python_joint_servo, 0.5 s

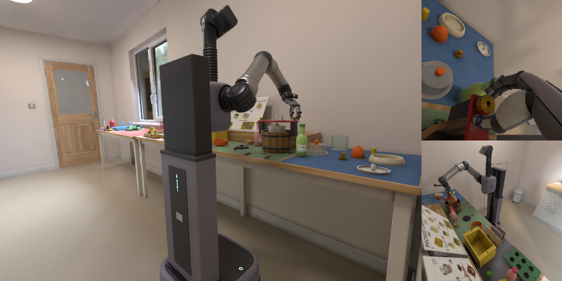R joints 136 -7 3 73 -26 -88 135, 514 -189 945, 0 0 -100, -54 -84 0, 38, tips 13 14 104, 20 64 105, 5 64 106, -8 34 55. Torso joints 677. Base. Camera -608 -688 998, 68 72 -15, 73 -69 -3
arm.servo_j([2.378, -0.114, 0.052, 1.281, -0.447, -1.531, 2.362])
arm.gripper.move(0.038)
arm.move_thumb(0.013, 0.014, 0.104)
arm.move_index(0.020, 0.064, 0.105)
arm.move_middle(0.005, 0.064, 0.106)
arm.move_ring(-0.008, 0.034, 0.055)
torso.move(0.677)
base.move(0.000, 0.000, 0.000)

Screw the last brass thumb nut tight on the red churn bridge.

arm.servo_j([2.696, 0.022, 0.162, 1.842, -0.987, -0.841, 1.831])
arm.move_index(0.020, 0.063, 0.105)
arm.move_middle(0.005, 0.065, 0.106)
